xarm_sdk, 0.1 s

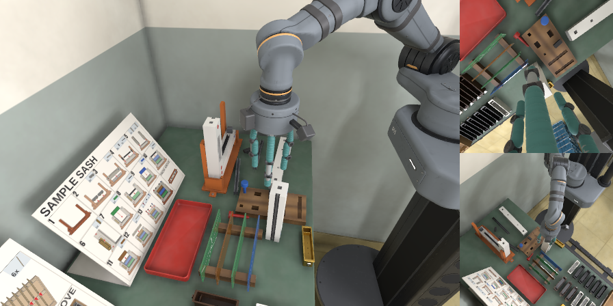R 472 106 1010, 0 0 -100, -2 -100 0, 68. Base. Camera 478 600 1468, 14 -76 -64, -99 -15 -3
arm.set_servo_cartesian([471.6, 105.6, 1009.9, 179.8, -0.2, -0.9])
arm.set_gripper_position(453)
base.move(0.0, 0.0, 0.0)

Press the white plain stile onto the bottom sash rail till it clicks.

arm.set_servo_cartesian([449.7, 127.9, 1000.9, 180.3, -0.2, -7.9])
base.move(0.0, 0.1, 0.0)
